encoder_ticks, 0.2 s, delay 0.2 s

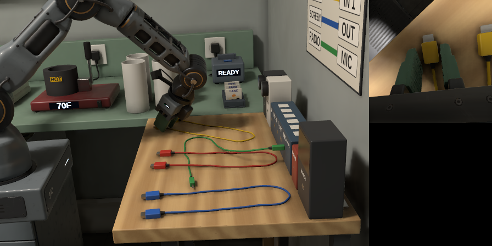R joints -18 41 94 30 71 -143, 444 220 21, -47 34 -82, 57 82 1, 28. Torso joints 406. Camera 486 -998 442, 1 94 -33, 100 -4 -7
1839,2511,3113,2384,2851,422,28,406

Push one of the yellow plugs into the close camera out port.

1838,2511,3113,2384,2851,422,0,406
